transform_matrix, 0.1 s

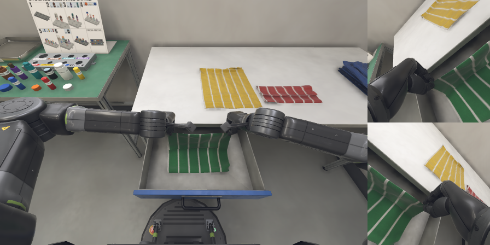R 438 -197 813, 0 0 -100, 99 11 0, 0, tips 14 35 125, 21 48 125, 3 46 125, -13 47 122, -28 49 109. L 438 56 812, 0 0 -100, -99 10 0, 0, tips 15 -35 125, 21 -48 125, 4 -48 125, -13 -47 122, -27 -49 109. Base. Head 0 47. Camera 128 -1 1296, 59 0 -81, 0 -100 0
right matrix: -0.108 0.994 0.000 0.438 0.994 0.108 0.002 -0.197 0.002 0.001 -1.000 0.813; gripper: 0.000; thumb: 0.014 0.035 0.125; index: 0.021 0.048 0.125; middle: 0.003 0.046 0.125; ring: -0.013 0.047 0.122; little: -0.028 0.049 0.109
left matrix: -0.103 -0.995 0.003 0.438 -0.995 0.103 0.001 0.056 -0.001 -0.003 -1.000 0.812; gripper: 0.000; thumb: 0.015 -0.035 0.125; index: 0.021 -0.048 0.125; middle: 0.004 -0.048 0.125; ring: -0.013 -0.047 0.122; little: -0.027 -0.049 0.109
base: 0.000 0.000 0.000
head: 0.000 0.821

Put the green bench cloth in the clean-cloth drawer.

right matrix: -0.108 0.994 0.001 0.435 0.994 0.108 0.002 -0.197 0.002 0.001 -1.000 0.810; thumb: 0.015 0.046 0.121; index: 0.020 0.042 0.123; middle: 0.005 0.045 0.124
left matrix: -0.103 -0.995 0.003 0.435 -0.995 0.103 0.001 0.056 -0.001 -0.002 -1.000 0.809; thumb: 0.016 -0.048 0.121; index: 0.020 -0.043 0.123; middle: 0.004 -0.046 0.124; ring: -0.013 -0.048 0.122
